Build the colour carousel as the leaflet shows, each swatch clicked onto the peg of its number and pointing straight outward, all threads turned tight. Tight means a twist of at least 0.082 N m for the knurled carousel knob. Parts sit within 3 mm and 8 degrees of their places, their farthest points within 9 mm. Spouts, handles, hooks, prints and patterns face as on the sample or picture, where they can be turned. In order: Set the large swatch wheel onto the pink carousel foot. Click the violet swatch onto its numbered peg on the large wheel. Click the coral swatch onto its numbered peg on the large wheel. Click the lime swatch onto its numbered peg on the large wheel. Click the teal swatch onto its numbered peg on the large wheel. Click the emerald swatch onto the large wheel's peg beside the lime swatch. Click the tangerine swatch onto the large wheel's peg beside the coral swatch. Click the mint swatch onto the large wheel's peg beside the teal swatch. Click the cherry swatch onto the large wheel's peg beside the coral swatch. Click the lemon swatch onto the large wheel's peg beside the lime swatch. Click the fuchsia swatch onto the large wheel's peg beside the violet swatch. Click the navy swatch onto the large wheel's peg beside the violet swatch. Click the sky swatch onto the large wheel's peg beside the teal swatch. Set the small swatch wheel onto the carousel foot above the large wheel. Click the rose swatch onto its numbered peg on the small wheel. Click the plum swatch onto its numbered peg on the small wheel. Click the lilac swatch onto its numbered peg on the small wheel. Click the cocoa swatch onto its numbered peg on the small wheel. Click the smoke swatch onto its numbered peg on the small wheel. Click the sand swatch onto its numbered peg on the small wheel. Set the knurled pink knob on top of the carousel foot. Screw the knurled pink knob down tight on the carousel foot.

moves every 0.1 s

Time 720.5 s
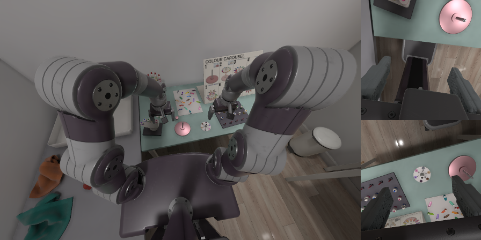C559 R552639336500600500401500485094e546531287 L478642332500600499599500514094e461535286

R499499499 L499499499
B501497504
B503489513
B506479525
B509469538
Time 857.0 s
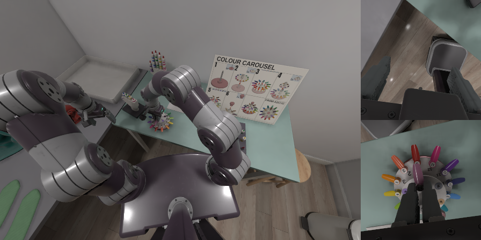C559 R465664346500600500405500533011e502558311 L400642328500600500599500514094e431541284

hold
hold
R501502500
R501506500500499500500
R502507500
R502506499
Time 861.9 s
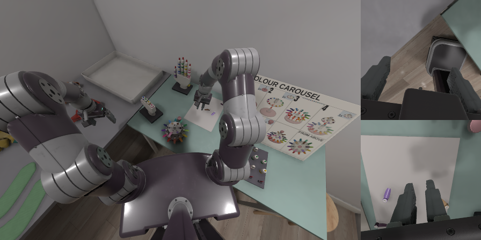C560 R533662366500600500405500531019e537551322 L399642328500600500599500514094e430541283

B526503534
B511501516
hold
hold
hold
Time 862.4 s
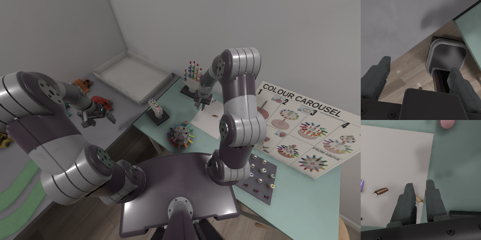C559 R533661366500600500405500531019e539550321 L399641328500600500599500514094e431541283

hold
hold
hold
hold
hold
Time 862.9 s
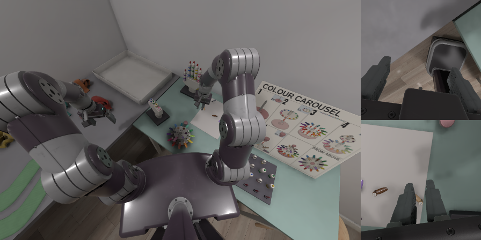C560 R533662366500600500405500531019e539550320 L399642328500600500599500514094e431541283

R507501501501506499504
R516503507503514498500
R531507513505528497500
R546510516507540495500
R554511515507546493500
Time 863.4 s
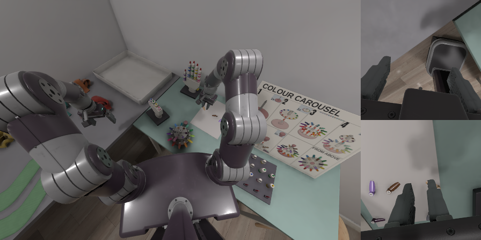C560 R545665371505600506424500565023e544553323 L399642328500600500599500514094e431541283

R558511512507549491500 L501499499
R558512508505549490500
R558512504503549490500
R558511500502549491500
R557511496501550494500
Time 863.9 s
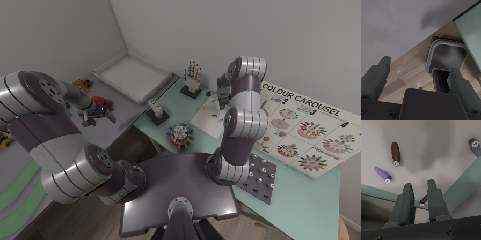C560 R572671376523597500495501600023e555563330 L399642328500600500599500514094e431541284

R555512492500549497500
R549512490500545499500
R536512491500533499500
R521510494500520499500
R509505497500509499500
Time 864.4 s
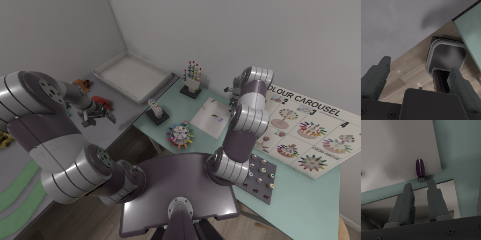C560 R597679372519596482568501574023e569575334 L399642328500600500599500514094e430541283

R502501499
hold
hold
hold
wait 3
R499498499
